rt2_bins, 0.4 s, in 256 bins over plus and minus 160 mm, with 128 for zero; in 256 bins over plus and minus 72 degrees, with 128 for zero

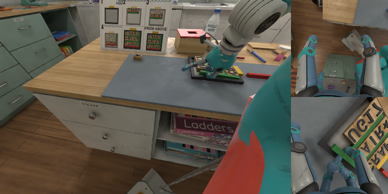R 242 -485 36, 21 -28 -93, -81 -59 0, 68, tips 0 -98 105, 21 0 127, 0 -17 79, 0 0 118. L 488 64 540, -1 0 -100, 0 -100 0, 126, tips 0 73 123, 73 0 123, 0 -73 123, -73 0 123. Base. Head -42 45. Camera 137 -54 274, 53 -47 -71, -67 -74 0

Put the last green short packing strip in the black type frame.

0 128 128 129 128 128 128 118 128 128 128 149 128 133 128 128 128 109 128 137 128 128 128 128 128 128 0 128 128 128 128 128 128 128 128 128 128 128 128 128 128 128 128 128
